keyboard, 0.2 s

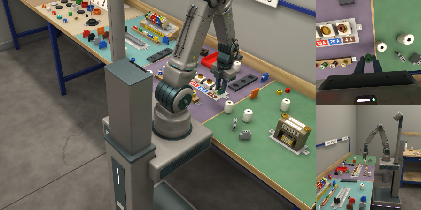R 311 855 1215, 0 100 0, 62 0 -78, 23. Base. Camera 968, 2 62 79, 100 -3 0

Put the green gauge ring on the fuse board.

> a24 w53 x22
